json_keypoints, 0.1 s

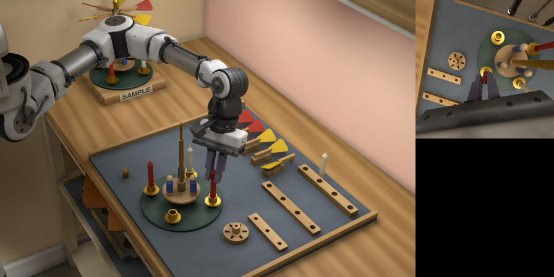R 618 -228 113, -23 -14 -96, -51 86 0, 12. Base. Camera 69 -1061 973, 43 67 -60, 85 -52 2
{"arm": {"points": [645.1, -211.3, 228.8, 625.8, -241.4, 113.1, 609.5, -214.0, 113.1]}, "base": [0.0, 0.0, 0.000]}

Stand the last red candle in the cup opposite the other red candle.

{"arm": {"points": [645.2, -211.3, 220.7, 622.8, -236.3, 105.1, 612.6, -219.1, 105.1]}, "base": [-0.2, 0.0, 0.000]}
